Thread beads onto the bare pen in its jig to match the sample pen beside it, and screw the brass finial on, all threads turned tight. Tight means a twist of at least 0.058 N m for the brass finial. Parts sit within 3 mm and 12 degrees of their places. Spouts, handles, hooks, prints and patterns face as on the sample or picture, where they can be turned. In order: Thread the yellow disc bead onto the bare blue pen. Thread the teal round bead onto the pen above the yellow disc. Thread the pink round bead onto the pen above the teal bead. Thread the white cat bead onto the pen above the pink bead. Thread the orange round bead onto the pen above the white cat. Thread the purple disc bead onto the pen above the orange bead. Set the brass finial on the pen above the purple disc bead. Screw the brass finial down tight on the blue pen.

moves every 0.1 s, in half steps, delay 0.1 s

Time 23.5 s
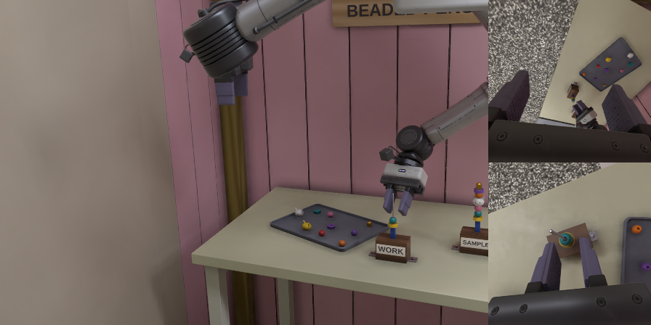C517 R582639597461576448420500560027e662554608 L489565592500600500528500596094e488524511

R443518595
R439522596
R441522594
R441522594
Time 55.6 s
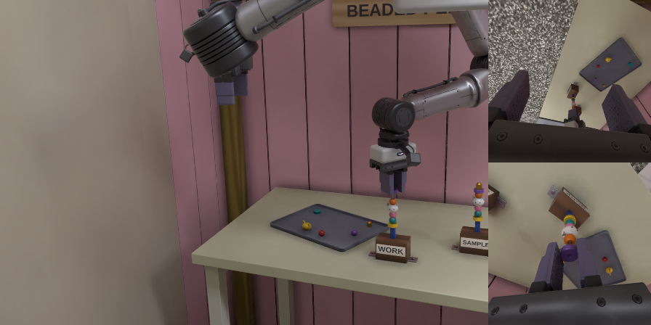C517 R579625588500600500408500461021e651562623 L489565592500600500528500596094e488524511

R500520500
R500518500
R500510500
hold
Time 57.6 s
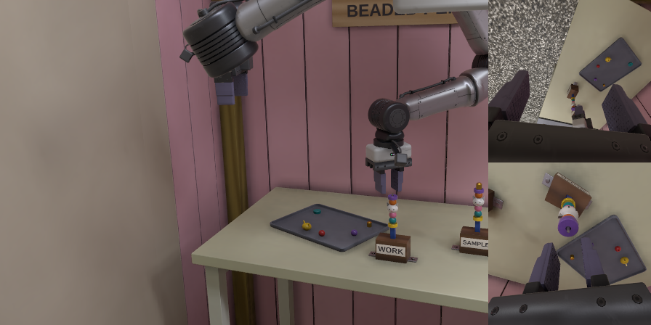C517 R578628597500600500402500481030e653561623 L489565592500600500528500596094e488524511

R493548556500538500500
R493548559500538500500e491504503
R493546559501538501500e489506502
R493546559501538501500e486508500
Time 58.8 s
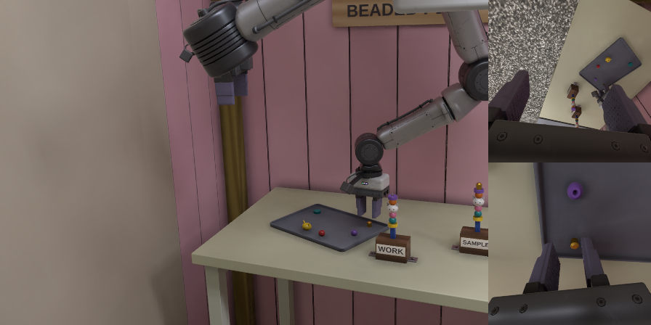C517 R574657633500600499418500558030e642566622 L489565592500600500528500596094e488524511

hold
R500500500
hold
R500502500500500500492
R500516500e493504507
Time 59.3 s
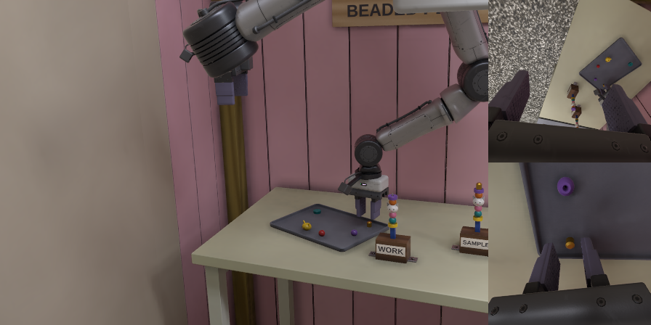C517 R574658634499600500420500560030e641567622 L489565592500600500528500596094e488524511

R500530500e483508508
R500532500
R499526499
R500514500
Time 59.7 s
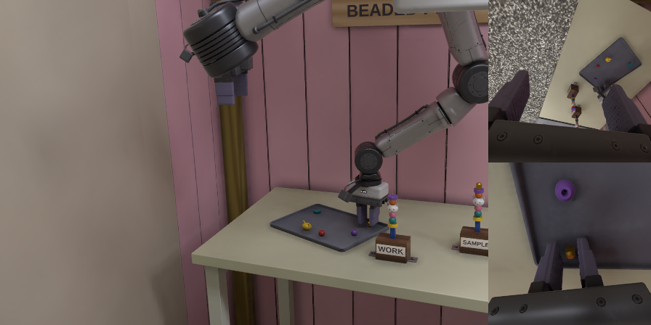C517 R574664634499600500420500560022e638568623 L489565592500600500528500596094e488524511

R500504500
hold
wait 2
R500500500501500499488
hold
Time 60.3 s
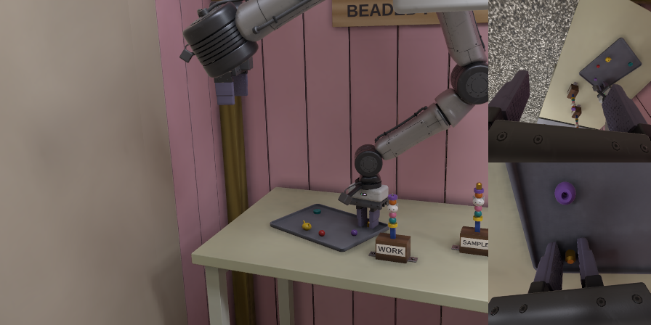C517 R574665634499600500420500560022e637568623 L489565592500600500528500596094e488524511

R500500500
hold
hold
R500500500499500501497
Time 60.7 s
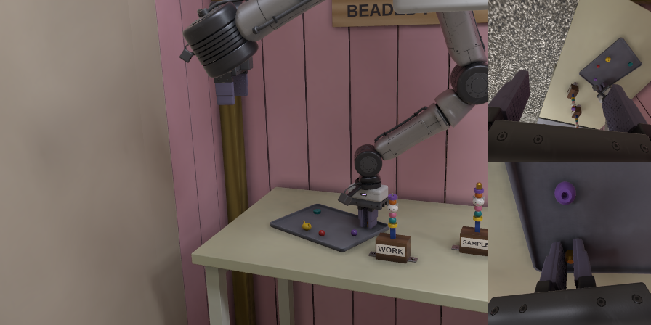C517 R574665634500600501420500560012e637568622 L489565592500600500528500596094e488524511

hold
R500500500500500500497
R500498500501500499497
R500482500
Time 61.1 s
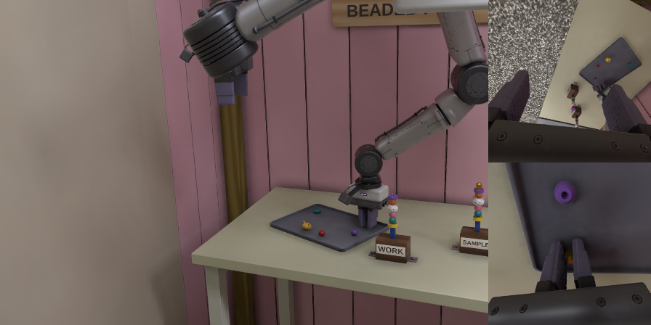C517 R574665634500600500420500560012e637568623 L489565592500600500528500596094e488524511

R500460500
R501438499
R502426493e540484501
R504424475
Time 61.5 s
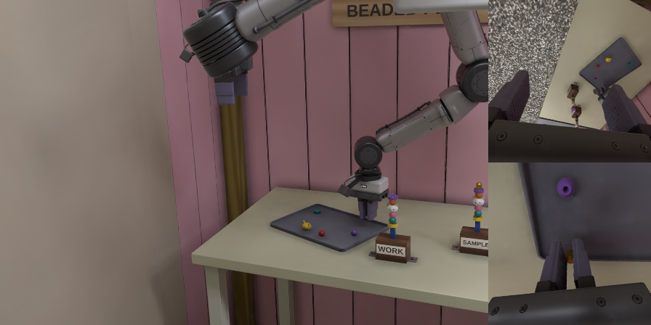C517 R574655634500600501420500560012e644566622 L489565592500600500528500596094e488524511

R508426454
R512434428
R514440413
R516444406e530476441
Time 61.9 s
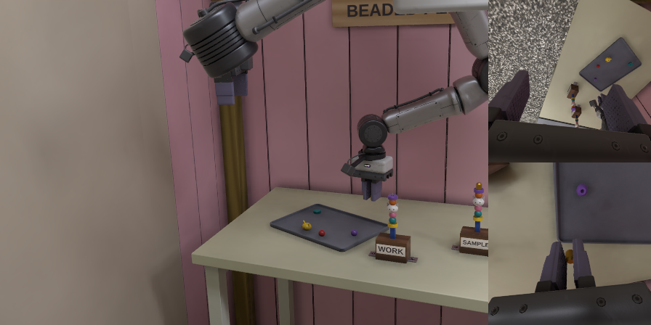C517 R576640623500600501420500560012e651561613 L489565592500600500528500596094e488524511

R514444404e527474444
R514442407
R514442407499498499500
R515448414499488499500
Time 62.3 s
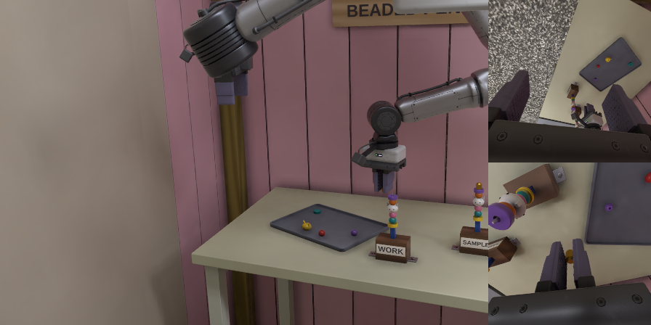C517 R579627603500600501420500560012e657555600 L489565592500600500528500596094e488524511

R513456427500472500500
R511474451500440500500e512502539
R506490475499410501500e500522588
R506498495500396500500e487530609
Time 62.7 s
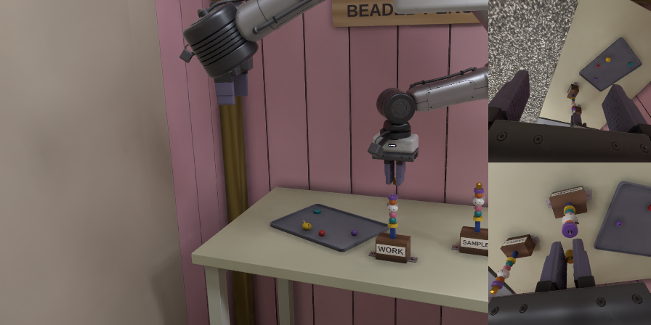C517 R581620589500600500405500532012e659555605 L489565592500600500528500596094e488524511

R507500496499394499500e477530610
R507502496499394499500e469528607
R506502500499394499500e460524601
R504502502500394500500
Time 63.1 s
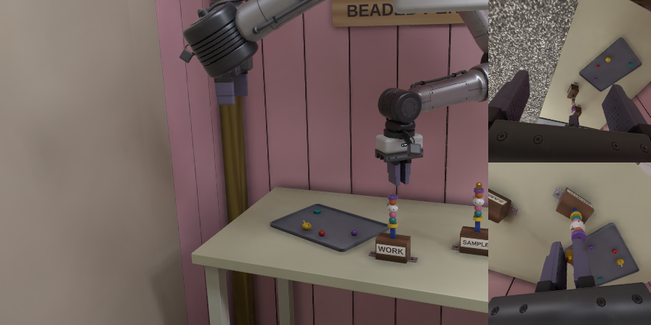C517 R583620588500600500410500456012e653560627 L489565592500600500528500596094e488524511

R504502502500394500500
R504504502499394499500
R503502503499394499500e437512579
R500502503500394500500
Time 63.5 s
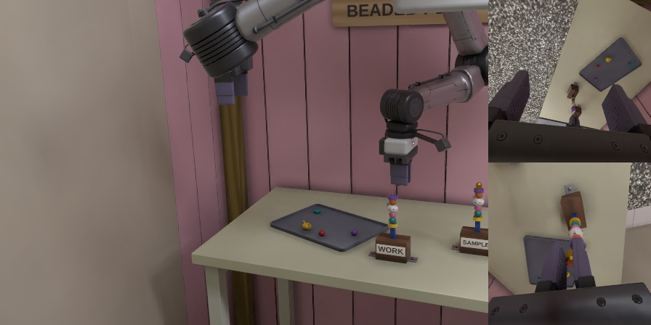C517 R584620588500600500459500409012e645563640 L489565592500600500528500596094e488524511

R498502504500396500500
R500502503499396499500
R497502503499396499500
R496502501500394500500e424500547
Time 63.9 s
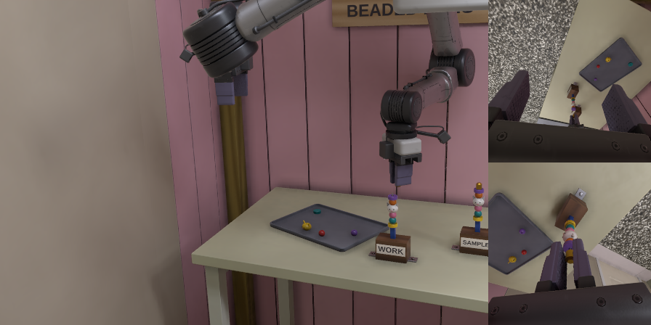C517 R584620589500600500544500410012e628564657 L489565592500600500528500596094e488524511

R496502501500394500500
R496502501500394500500
R496502501499394499500
R494502500499396499500
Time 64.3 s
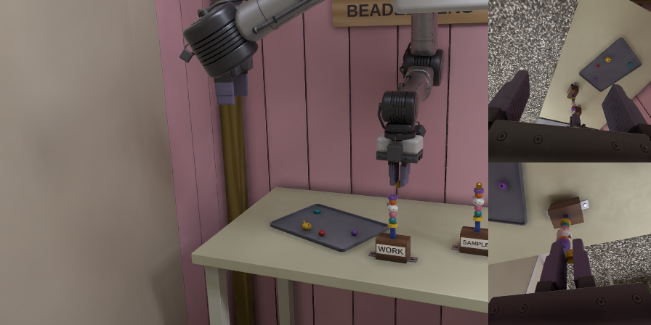C517 R583621589500600500595500467012e612563665 L489565592500600500528500596094e488524511

R493502498500396500500
R493502496500394500500
R495502494500394500500e415490509
R495502494500394500500
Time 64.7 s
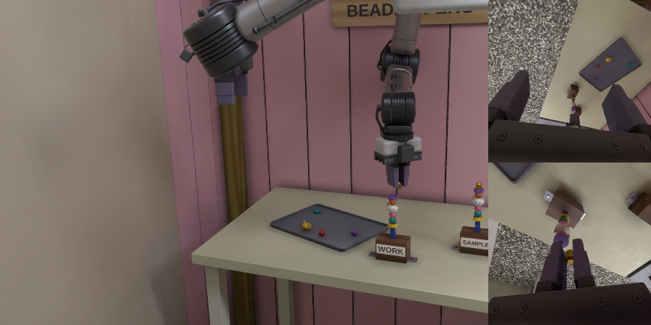C517 R582621589500600500590500543012e595562668 L489565592500600500528500596094e488524511

R496502496500400500500
R497502494500420500500
R499502496501444499500
R500500497501470499500
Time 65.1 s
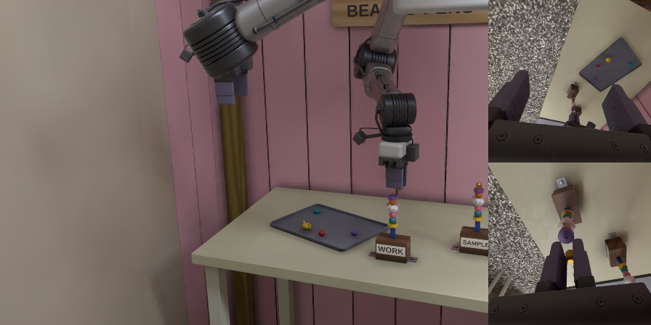C517 R581622588499600500545500589012e582559667 L489565592500600500528500596094e488524511

R500500500499490499500
R501500501
hold
hold
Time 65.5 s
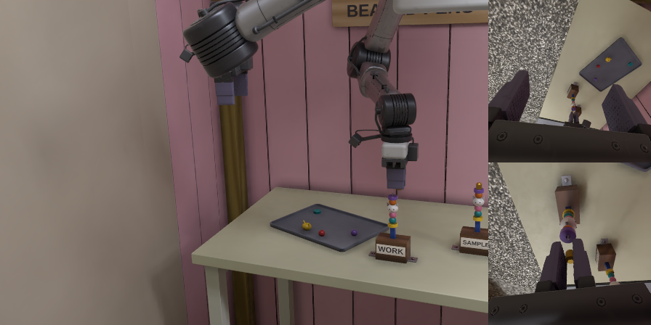C517 R581622587500600500537500593012e581559668 L489565592500600500528500596094e488524511

hold
R493502501
R486504505
R481506507
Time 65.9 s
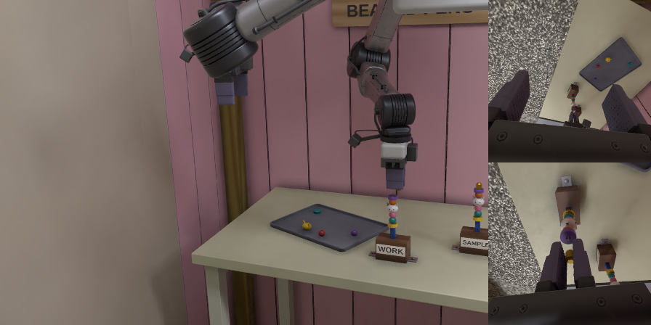C517 R580622588500600500537500593012e581559668 L489565592500600500528500596094e488524511

R484506507
R491504503
R497504500
hold
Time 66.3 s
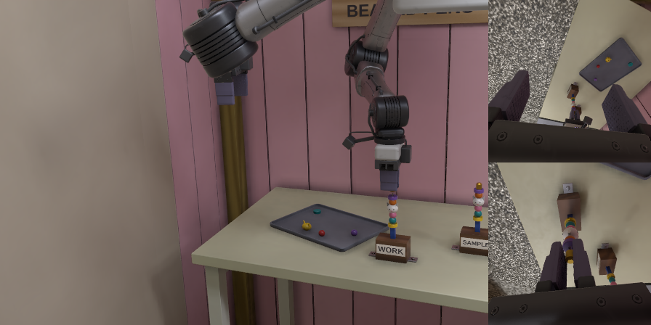C517 R577623589500600500537500593012e580558668 L489565592500600500528500596094e488524511

R500504500
hold
R500504500
R500508500
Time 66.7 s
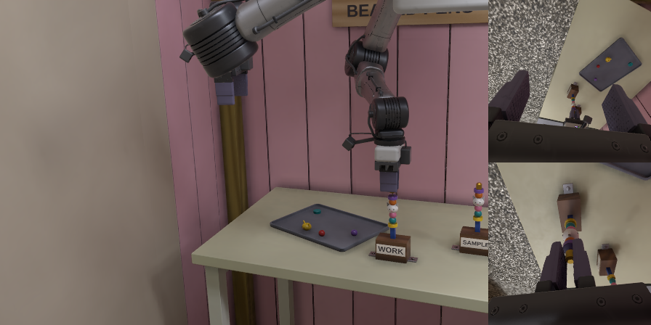C517 R577624589500600500537500593012e580558668 L489565592500600500528500596094e488524511

R500510500
R500508500
hold
hold
R501502501501528501500
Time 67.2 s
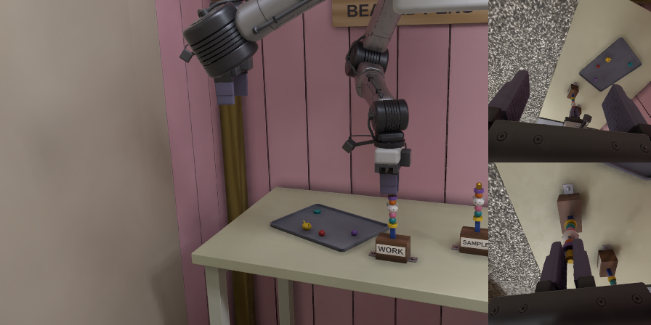C517 R577625589500600500537500593012e580558668 L489565592500600500528500596094e488524511

R503502503501560501500
R506504503500584500500
R504504504500600500500
R504502504500608500500
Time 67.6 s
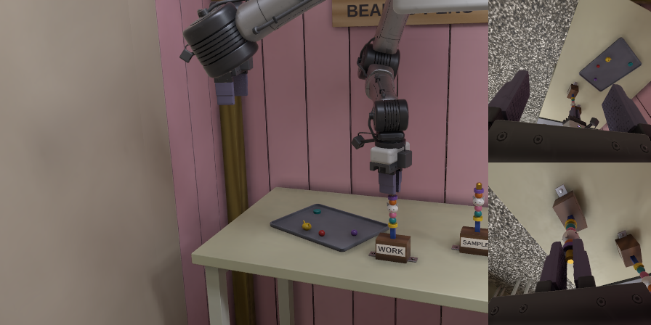C517 R578625589500600500581500559012e592561668 L489565592500600500528500596094e488524511

R506502503500610500500
R507504502500608500500
R507502502501608501500
R506502500501610501500e572508474
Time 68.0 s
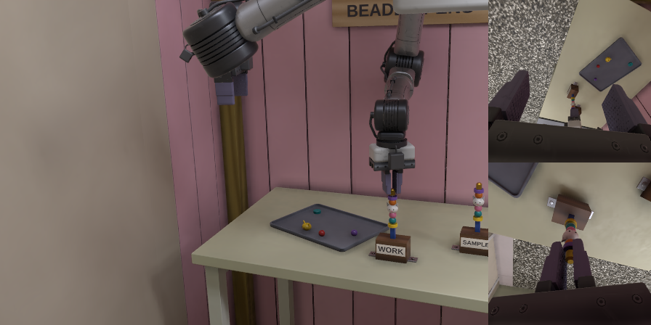C517 R579625589500600499600500494012e605564665 L489565592500600500528500596094e488524511

R506502497500610500500
R504502499500608500500
R504502496500608500500
R503502494500608500500
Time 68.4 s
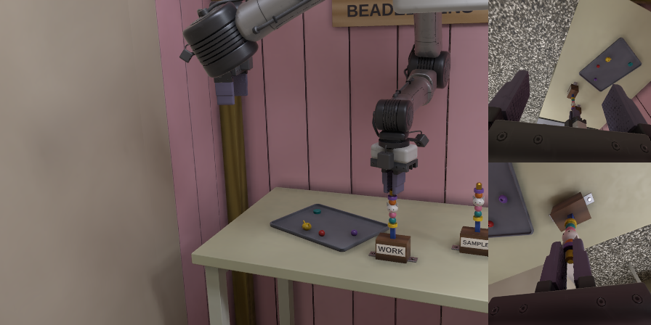C517 R580625589500600500566500425012e620565659 L489565592500600500528500596094e488524511

R503502494501608499500
R502502496501608499500e564500440
R500502494501610501500
R499502496501610501500
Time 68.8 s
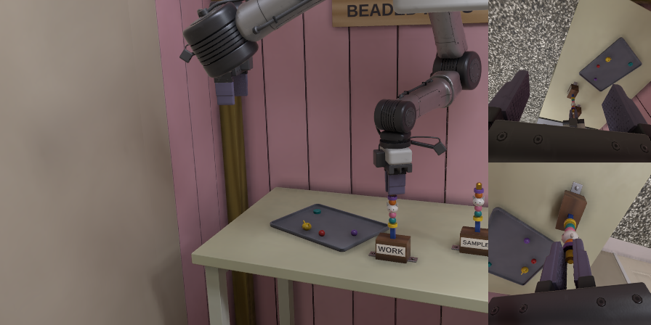C517 R580625588500600500483500401012e638565644 L489565592500600500528500596094e488524511

R500502494500608500500e558490421
R497502494500608500500
R496502496500608500500
R496502496500608500500e541482406
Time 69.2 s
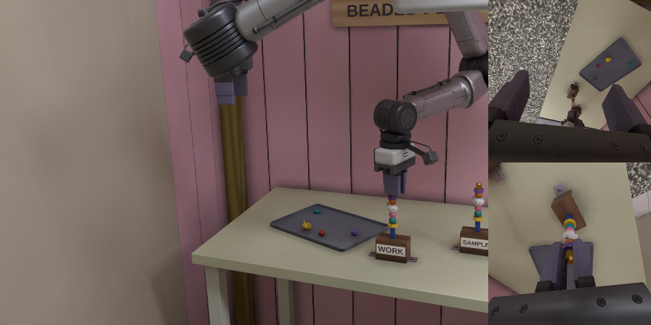C517 R580626587500600500418500443012e650563625 L489565592500600500528500596094e488524511

R496502498500608500500
R494502500501608501500
R494502500501608501500e517470393
R493502501500608500500
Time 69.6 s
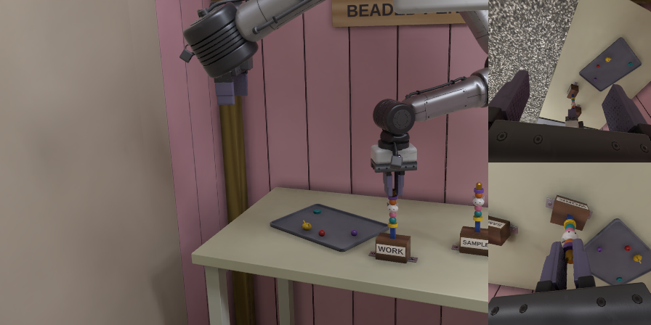C517 R579626586500600500402500519012e656557604 L489565592500600500528500596094e488524511

R494502503500608500500e500474412
R497502503500606500500e496484449
R497502506501604501500e495494477
R497502506500592500500e496500496
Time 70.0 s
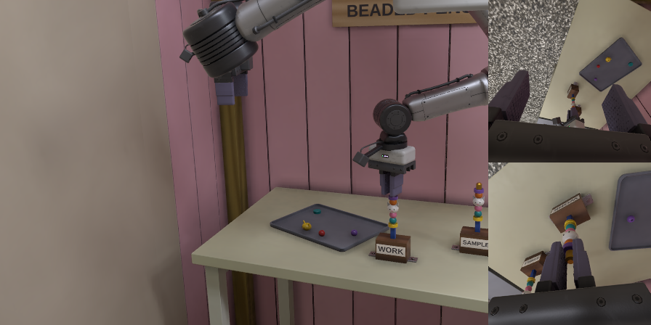C517 R578626587500600500436500577012e656553592 L489565592500600500528500596094e488524511

R497502503500574500500e497506508
R499502501500542500500
R499502501500514500500e500504506
R499502499
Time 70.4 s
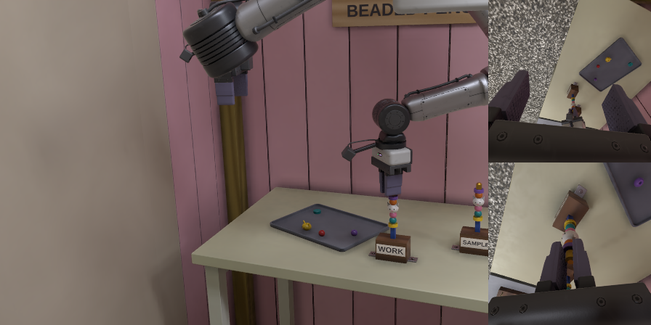C517 R578626588500600500476500597012e655554592 L489565592500600500528500596094e488524511

hold
R499502499500500500514
hold
hold
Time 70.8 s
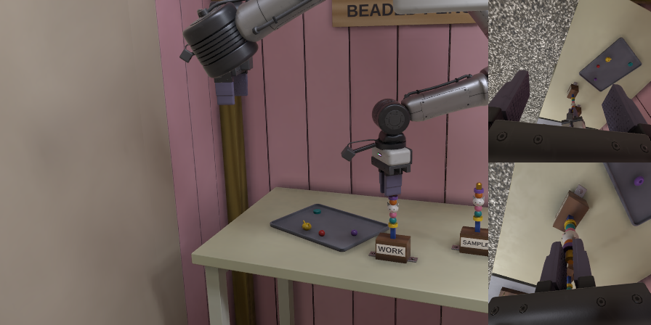C517 R578626587500600500477500597012e655554592 L489565592500600500528500596094e488524511

R500502500
hold
hold
R497500500500494500500
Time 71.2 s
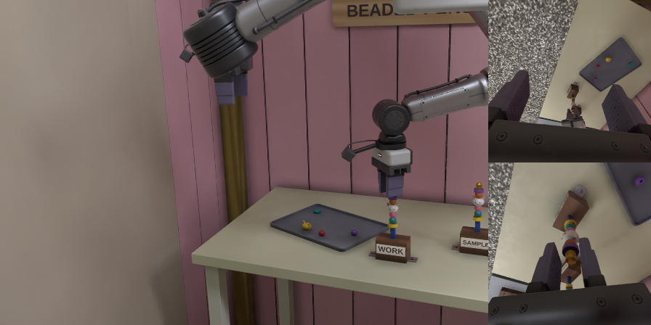C517 R578626588500600500476500597026e655554592 L489565592500600500528500596094e488524511

R500500500500470500500e500500503
R500500500500442500500
R500500500500416500500
R500500503500400500500e494532602
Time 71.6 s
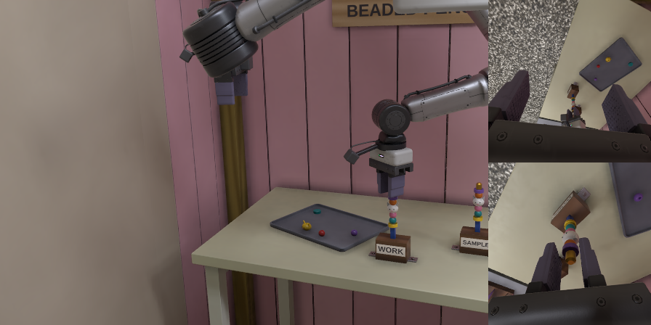C517 R578626587500600500441500581026e655556599 L489565592500600500528500596094e488524511

R501500501500394500500
R500500500500392500500e476528608
R501500499497392500500
R501500501499392499500e459522602
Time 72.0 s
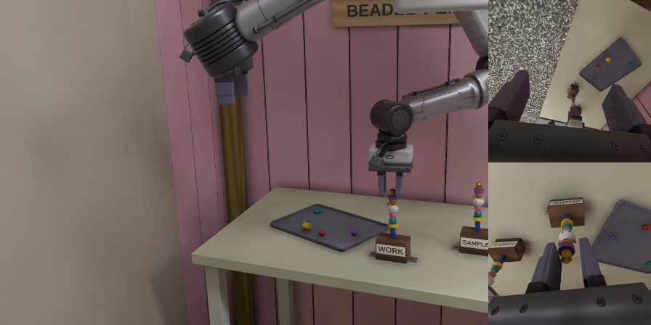C517 R578626587500600500401500515026e650562621 L489565592500600500528500596094e488524511

R500500500500392500500
R500500500500392500500
R500500500499392499500e441512583
R500500500499392499500
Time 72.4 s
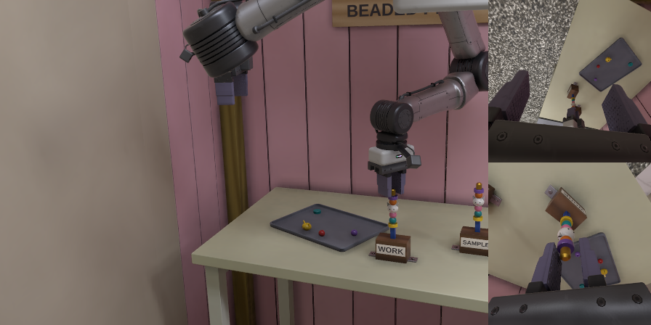C517 R578626587500600500420500439026e639566640 L489565592500600500528500596094e488524511

R500500500500392500500
R501500499500392500500e433502563
R501500501499392499500
R499500501499394499500
